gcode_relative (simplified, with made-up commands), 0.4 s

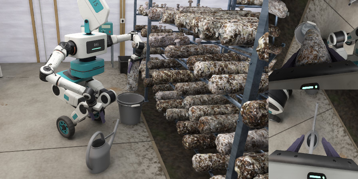R 429 -287 392, -6 37 -93, 99 17 0, 80. L 266 352 578, -32 2 -95, -10 -100 1, 103. Camera 1472 -1328 1205, -54 76 -37, 81 58 2

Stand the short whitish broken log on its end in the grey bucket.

T2 G91 G1 X-21.0 Y32.3 Z-54.5 A1.4 B7.0 C-7.2 S92.8
